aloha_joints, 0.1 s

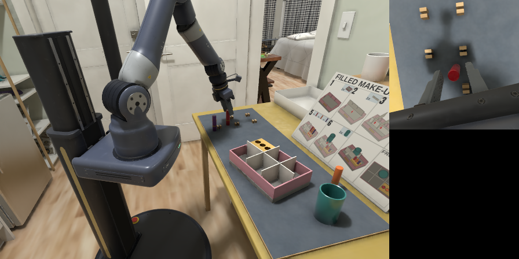R joints -60 42 98 -16 25 37, 320 401 865, 24 18 -95, 61 -80 0, 42. Torso joints 509. Base. Camera 426 -532 1278, -25 84 -48, 97 25 -7
[-1.049, 0.734, 1.709, -0.286, 0.435, 0.642, 0.38, 0.509, 0.000, 0.000, 0.000]

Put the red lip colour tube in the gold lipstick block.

[-1.049, 0.747, 1.710, -0.295, 0.421, 0.653, 0.38, 0.510, 0.000, 0.000, 0.000]
